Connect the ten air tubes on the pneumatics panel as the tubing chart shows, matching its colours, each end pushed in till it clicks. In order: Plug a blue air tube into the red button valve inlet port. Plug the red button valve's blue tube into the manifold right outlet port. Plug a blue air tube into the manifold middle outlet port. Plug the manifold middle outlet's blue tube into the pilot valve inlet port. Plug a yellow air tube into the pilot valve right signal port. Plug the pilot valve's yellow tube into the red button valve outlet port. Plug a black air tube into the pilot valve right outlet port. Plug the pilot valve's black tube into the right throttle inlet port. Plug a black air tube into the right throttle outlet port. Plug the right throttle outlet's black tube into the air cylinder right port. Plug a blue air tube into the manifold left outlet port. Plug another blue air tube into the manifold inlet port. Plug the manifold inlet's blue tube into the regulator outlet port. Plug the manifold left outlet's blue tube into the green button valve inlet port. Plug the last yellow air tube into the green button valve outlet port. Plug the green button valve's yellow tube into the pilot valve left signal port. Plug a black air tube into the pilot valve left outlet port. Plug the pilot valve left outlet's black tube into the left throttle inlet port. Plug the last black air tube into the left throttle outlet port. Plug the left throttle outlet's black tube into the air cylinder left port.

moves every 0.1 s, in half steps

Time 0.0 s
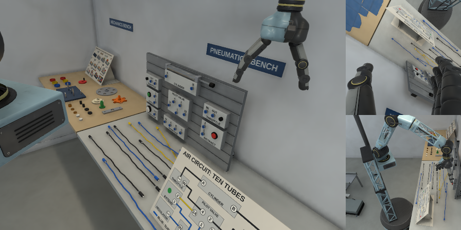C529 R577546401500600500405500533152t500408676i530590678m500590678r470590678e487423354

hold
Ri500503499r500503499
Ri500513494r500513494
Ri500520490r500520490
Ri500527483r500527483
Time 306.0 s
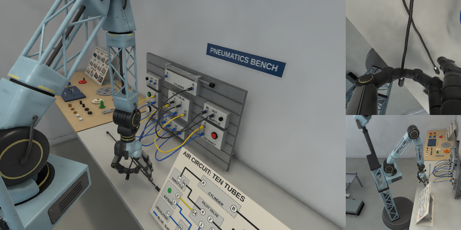C529 R461671428498600494600502507000t500489658i530594676m500507660r470595676e455488420

R426418552485462513500
R444408568488454510500
R456404579488450508500
R463404582489450506500e470468462
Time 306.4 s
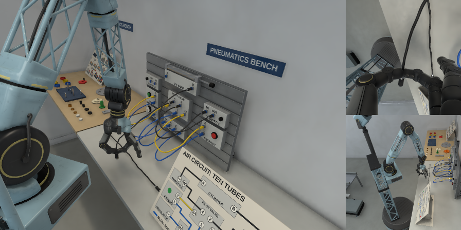C529 R448652441496598483592511538000t500489658i530594676m500507660r470595676e443477410

R466406585490448505500e477478471
R475412593490444505500
R482422606489442503500
R494440616490438502500
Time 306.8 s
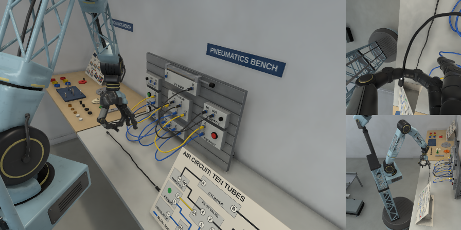C529 R443634458501597477573515567000t500489658i530594676m500507660r470595676e439474407

R507456623492436500500
R517470627493436499500
R526480629494436497500
R530486627493434496500
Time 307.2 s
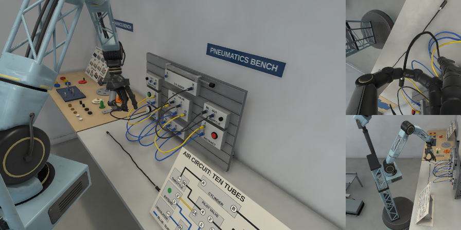C529 R446624487514596474529521594000t500489658i530594676m500507660r470595676e440482419

R530488627496434496500e514554564
R530490627497436494500
R531490626497436494500
R530490627497436494500
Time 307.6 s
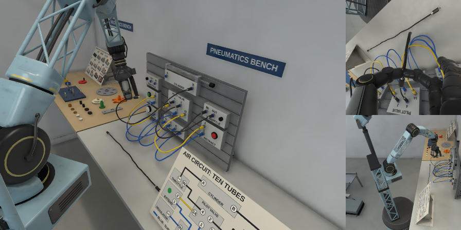C529 R453621514528594480483525595000t500489658i530594676m500507660r470595676e442493432

R531490626500436494500
R538496624500438494500
R541502616501444493500t500517489e515558543
R534510585501462496500
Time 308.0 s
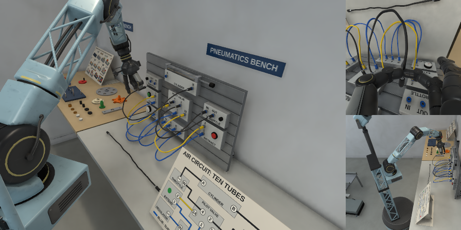C529 R461620541537593493444528578000t500488659i530594676m500508661r470595676e444506442

R526512548503482497500
R515508522504492498500t500519487m500473480
R506506508
hold
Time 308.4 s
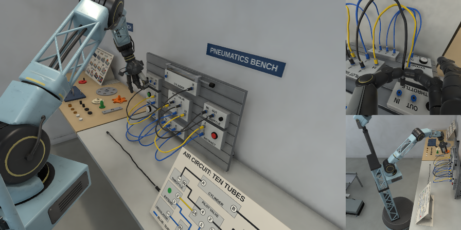C529 R464621548538592497438528573000t500488659i530594676m500508661r470595676e446510445

hold
R500500500
hold
hold
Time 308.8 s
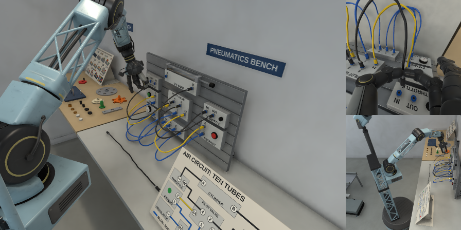C529 R464622548538592497438528573000t500488659i530594676m500508661r470595676e446510445

hold
hold
R503498500
R504496501
R509494502
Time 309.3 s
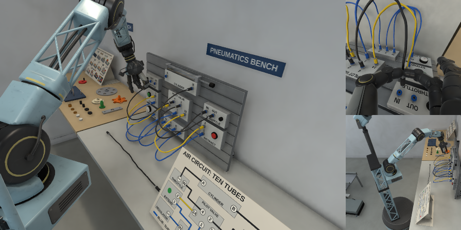C529 R465621548538592497438528573000t500488659i530594676m500508661r470595676e446510445

R509492502
R509492502
R509492502
R509492502
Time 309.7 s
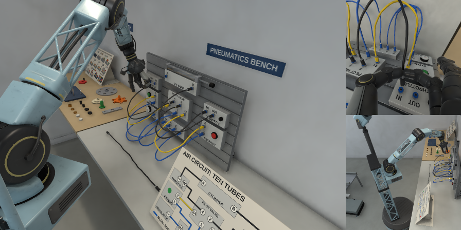C529 R467620548538592497438528573000t500488659i530594676m500508661r470595676e447510445

R509494502
R509496502
R510500504
R509502505
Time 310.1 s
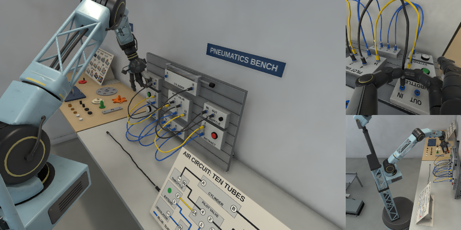C529 R469619549538592497438528573000t500488659i530594676m500508661r470595676e447510445

R509504505
R509502505
R509502505
R509502505
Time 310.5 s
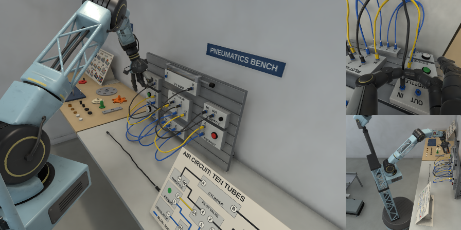C529 R471620550538592497438528573000t500488659i530594676m500508661r470595676e448512446

R509502505
R510500507
R512500508
R499498499
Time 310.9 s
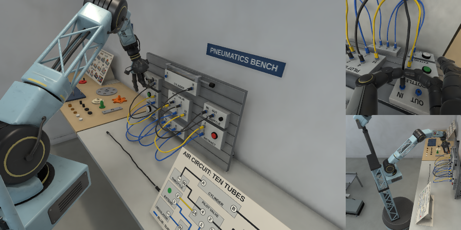C529 R472620551538592497438528573000t500488659i530594676m500508661r470595676e448513447

hold
hold
hold
hold
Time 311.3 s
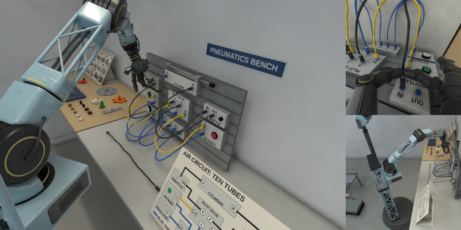C529 R471620551538592497438528573000t500488659i530594676m500508661r470595676e448512446

hold
R503494503
R502488507
R506488511
